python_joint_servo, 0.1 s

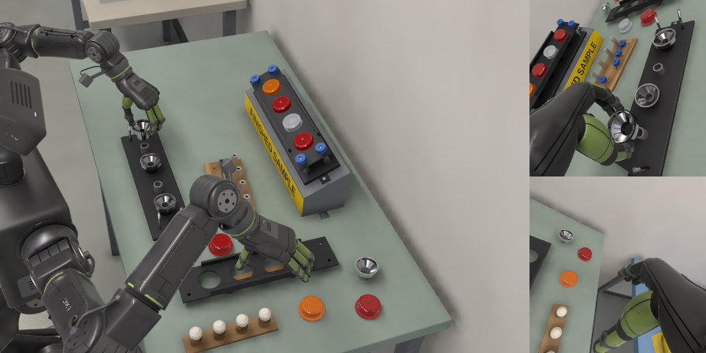R joints 14 114 20 104 -84 90 -133, 371 -455 252, 0 0 -100, 87 -50 0, 96, tips 15 -12 123, 21 106 124, 4 106 125, -13 107 122, -28 104 102. L joints 111 70 -90 123 108 -65 -1, 385 192 101, 1 0 -100, -56 83 0, 46, tips 15 -16 124, 24 -77 125, 7 -76 125, -10 -42 56, -22 -41 51. Torso joints 301. Base. Camera -95 -1113 1261, 40 60 -70, 86 -51 5
right.servo_j([0.237, 1.995, 0.356, 1.821, -1.471, 1.574, -2.324])
right.gripper.move(0.096)
right.move_thumb(0.015, -0.012, 0.123)
right.move_index(0.021, 0.106, 0.124)
right.move_middle(0.004, 0.106, 0.125)
right.move_ring(-0.013, 0.107, 0.122)
right.move_little(-0.028, 0.104, 0.102)
left.servo_j([1.945, 1.217, -1.570, 2.146, 1.880, -1.142, -0.019])
left.gripper.move(0.046)
left.move_thumb(0.015, -0.016, 0.124)
left.move_index(0.024, -0.077, 0.125)
left.move_middle(0.007, -0.076, 0.125)
left.move_ring(-0.010, -0.042, 0.056)
left.move_little(-0.022, -0.041, 0.051)
torso.move(0.301)
base.move(0.000, 0.000, 0.000)

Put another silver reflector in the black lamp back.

left.servo_j([1.902, 1.229, -1.584, 2.150, 1.869, -1.105, -0.041])
left.gripper.move(0.031)
left.move_thumb(0.016, -0.033, 0.121)
left.move_index(0.023, -0.067, 0.124)
left.move_middle(0.006, -0.068, 0.123)
left.move_ring(-0.011, -0.042, 0.056)
left.move_little(-0.021, -0.041, 0.051)
